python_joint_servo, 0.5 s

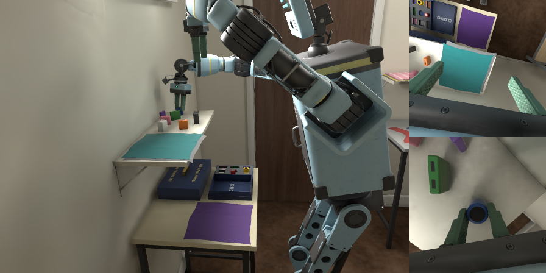R joints 111 35 -97 51 -76 86 -38, 630 -328 367, 10 15 -98, 81 -58 0, 33. L joints 143 20 -89 72 -55 115 -120, 417 115 656, 0 0 -100, 0 100 0, 110. Torso joints 501. Base. Camera 230 1091 751, 18 -92 -35, -98 -17 -8
right.servo_j([1.945, 0.603, -1.699, 0.892, -1.325, 1.493, -0.668])
right.gripper.move(0.033)
left.servo_j([2.501, 0.350, -1.550, 1.252, -0.965, 2.010, -2.091])
left.gripper.move(0.110)
torso.move(0.501)
base.move(0.000, 0.000, 0.000)

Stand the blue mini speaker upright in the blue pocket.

right.servo_j([2.013, 0.588, -1.682, 0.863, -1.316, 1.574, -0.668])
right.gripper.move(0.030)
left.servo_j([2.501, 0.350, -1.550, 1.253, -0.964, 2.010, -2.091])
